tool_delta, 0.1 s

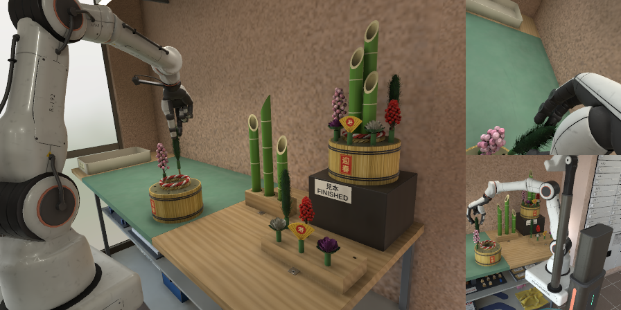R -242 158 1099, -1 100 -1, -4 1 100, 42, tips 21 34 176, 34 98 178, 9 97 177, -15 60 82, -31 58 74. Base. Camera 461, -2 23 97, 100 7 0

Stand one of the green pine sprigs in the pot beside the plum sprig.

R501501501500500500485t501506499i499495499m500499500r500500500l501499500
